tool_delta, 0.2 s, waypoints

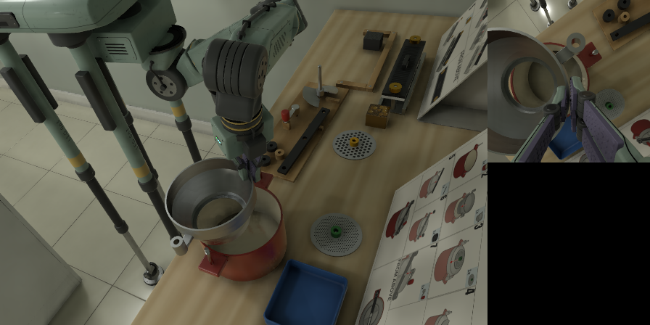R -77 519 484, -9 98 18, 88 0 47, 3. Base. Camera 728, -11 71 69, 99 16 0

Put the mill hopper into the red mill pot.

R499508504502500500497 B500500500
